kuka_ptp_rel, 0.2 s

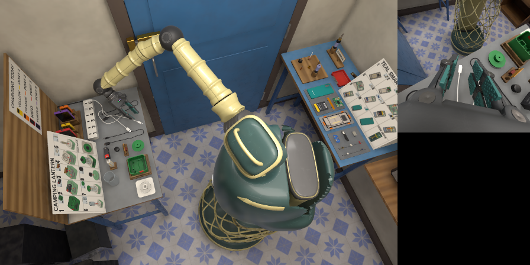R joints 121 50 27 86 -34 -88 38, 652 -440 912, -58 34 -74, 51 86 0, 34. Torso joints 635. Base. Camera 252 319 2322, 1 -41 -91, -100 1 -1

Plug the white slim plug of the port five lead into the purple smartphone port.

PTP_REL {A1 -1.98, A2 -0.59, A3 -0.03, A4 -0.51, A5 0.80, A6 -2.12, A7 -2.41}
